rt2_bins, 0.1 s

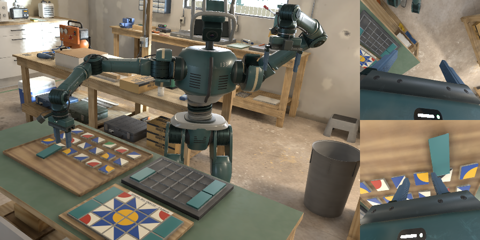R 298 -625 70, -4 3 -100, -57 -82 0, 56. L 349 242 458, 1 0 -100, 0 100 0, 110. Base. Camera 1681 -238 750, -93 7 -37, 5 100 7

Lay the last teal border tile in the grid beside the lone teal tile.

0 125 114 126 131 131 129 119 128 128 128 128 128 128 0 128 128 128
